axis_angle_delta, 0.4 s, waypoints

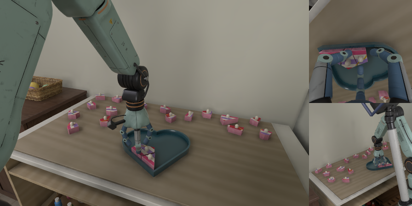R 406 -53 56, 1 -3 -100, 90 44 0, 51, tips 0 -32 146, 30 17 147, -28 16 146. Base. Camera -73 -270 452, 87 28 -40, 32 -95 2

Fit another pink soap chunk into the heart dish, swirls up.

position: 0.2 -0.5 1.5; rotation: 0.46 -0.89 0.01 0.2; gripper: 4.8; thumb: 0.0 -0.1 0.2; index: -0.8 -0.4 0.0; middle: 0.6 -0.4 0.1
base: 0.0 0.0 0.0
